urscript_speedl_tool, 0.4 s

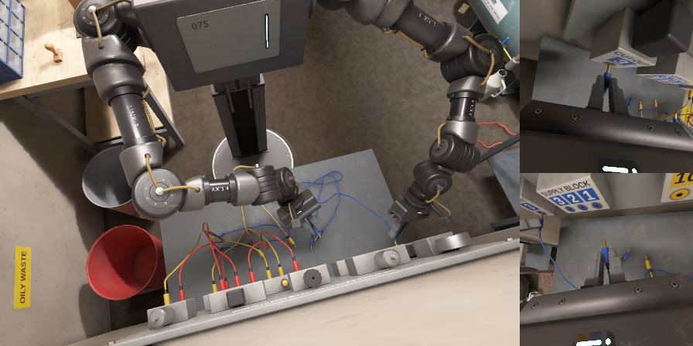R 121 897 143, 51 74 -43, -81 26 -52, 10. L 362 916 129, -23 79 -57, -89 -41 -20, 10. Base. Camera 1078, -4 94 33, 100 4 0

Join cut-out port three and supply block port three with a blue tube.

speedl(in_tool([0.000, 0.000, 0.000, 0.00, 0.00, 0.00]), a=5) # right
rq_move(252) # right
speedl(in_tool([0.033, 0.000, 0.019, 0.00, 0.03, 0.00]), a=5) # left
rq_move(255) # left
set_base([0.000, 0.000, 0.000])
